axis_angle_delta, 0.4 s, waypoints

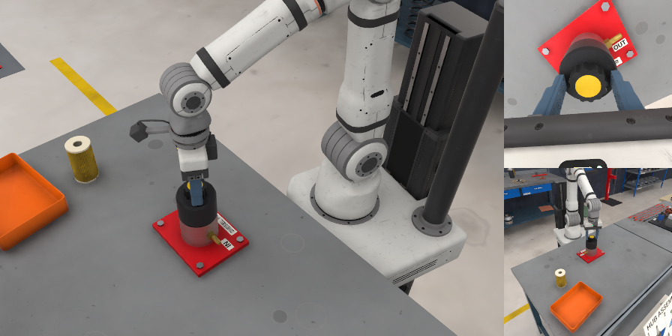R 424 -16 148, 0 0 -100, -27 -96 0, 56. Base. Camera 641 642 846, -33 -65 -69, -89 46 0

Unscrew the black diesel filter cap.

position: -0.1 0.1 0.2; rotation: 0.00 0.00 -1.00 37.5
